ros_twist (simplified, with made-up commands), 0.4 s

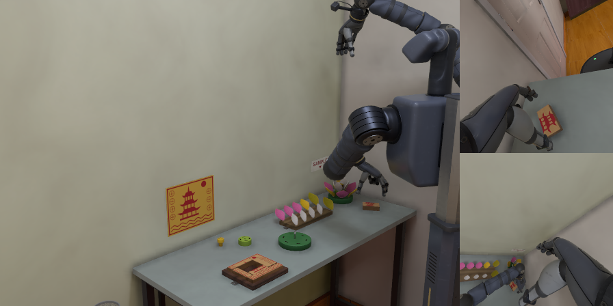R 451 140 1380, 0 0 -100, 100 0 0, 96, tips 15 -12 123, 21 106 124, 4 106 125, -13 107 122, -28 104 102. L 526 -39 779, 0 1 -100, 42 91 0, 91, tips 15 6 125, 24 -100 125, 7 -100 125, -10 -40 66, -22 -39 59. Base. Camera -1357 952 1509, 95 -19 -26, -20 -98 -2

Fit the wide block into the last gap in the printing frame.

right_twist: {linear: {x: 0.000, y: 0.000, z: 0.000}, angular: {x: 0.00, y: 0.00, z: 0.00}}
right_gripper: {position: 0.096}
right_thumb: {thumb_x: 0.000, thumb_y: 0.000, thumb_z: 0.000}
right_index: {index_x: 0.000, index_y: 0.000, index_z: 0.000}
right_middle: {middle_x: 0.000, middle_y: 0.000, middle_z: 0.000}
right_ring: {ring_x: 0.000, ring_y: 0.000, ring_z: 0.000}
right_little: {little_x: 0.000, little_y: 0.000, little_z: 0.000}
left_twist: {linear: {x: 0.009, y: -0.014, z: -0.036}, angular: {x: 0.00, y: 0.00, z: 0.00}}
left_gripper: {position: 0.090}
left_thumb: {thumb_x: 0.000, thumb_y: 0.000, thumb_z: 0.000}
left_index: {index_x: 0.000, index_y: 0.000, index_z: 0.000}
left_middle: {middle_x: 0.000, middle_y: 0.000, middle_z: 0.000}
left_ring: {ring_x: 0.000, ring_y: 0.000, ring_z: 0.000}
left_little: {little_x: 0.000, little_y: 0.000, little_z: 0.000}
cmd_vel: {linear: {x: 0.000, y: 0.000}, angular: {z: 0.000}}
